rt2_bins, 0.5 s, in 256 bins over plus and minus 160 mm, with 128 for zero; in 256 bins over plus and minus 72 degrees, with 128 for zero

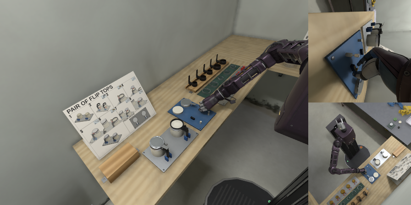R 454 -165 832, 64 -3 -77, 4 100 -1, 9, tips 13 24 105, 13 55 106, 5 36 63, -8 34 55, -18 33 50. Base. Camera 150 488 1512, 56 -51 -65, -74 -66 -12

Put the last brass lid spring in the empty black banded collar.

0 128 128 127 128 128 128 255 128 134 128 129 123 128 128 128 128 128 128 128 128 128 128 128 128 128
